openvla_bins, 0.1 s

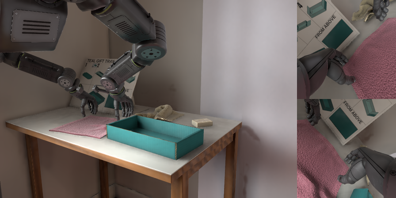R -117 74 1151, 1 98 20, 36 -19 91, 46, tips 12 10 104, 17 68 105, 3 68 105, -11 69 102, -23 70 91. L -277 67 1252, 1 98 20, -65 16 -74, 46, tips 12 -10 104, 18 -68 105, 3 -68 105, -11 -69 102, -23 -70 92. Base. Camera 1082, -1 -98 -20

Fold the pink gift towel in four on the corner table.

128 132 129 128 128 128 144 128 128 128 128 128 128 128 128 128 128 128 128 128 128 128 128 131 129 128 128 128 145 128 128 128 128 128 128 128 128 128 128 128 128 128 128 128 128 128 128
